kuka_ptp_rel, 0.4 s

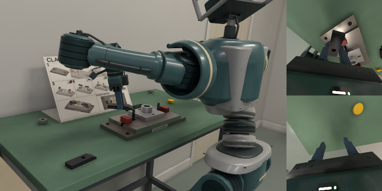R joints 106 83 -100 119 -86 93 -53, 360 -372 130, 0 0 -100, 100 0 0, 60. L joints 110 63 -108 126 -72 81 103, 333 215 122, -15 -14 -98, 69 -73 0, 32. Torso joints 380. Base. Camera -401 874 431, 66 -71 -26, -72 -69 7

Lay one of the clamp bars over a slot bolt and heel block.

L: PTP_REL {A1 -0.08, A2 -6.38, A3 0.49, A4 2.71, A5 -3.67, A6 -7.88, A7 38.21}
L: GRIP(19.6)
